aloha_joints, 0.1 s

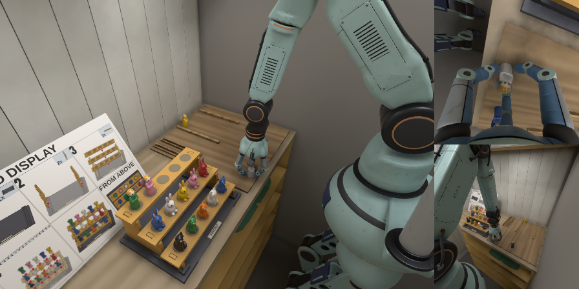R joints -6 31 133 -3 10 21, 339 35 32, 0 0 -100, 98 -21 0, 31, tips 0 -22 147, 20 12 146, -21 12 147. Torso joints 309. Base. Camera 118 630 643, 40 -67 -62, -86 -51 0
[-0.099, 0.543, 2.323, -0.056, 0.183, 0.366, 0.22, 0.000, -0.022, 0.147, 0.020, 0.012, 0.146, -0.021, 0.012, 0.147, 0.309, 0.000, 0.000, 0.000]

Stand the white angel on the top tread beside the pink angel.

[-0.099, 0.543, 2.324, -0.055, 0.183, 0.366, 0.16, 0.000, -0.017, 0.147, 0.017, 0.010, 0.146, -0.016, 0.010, 0.147, 0.309, 0.000, 0.000, 0.000]
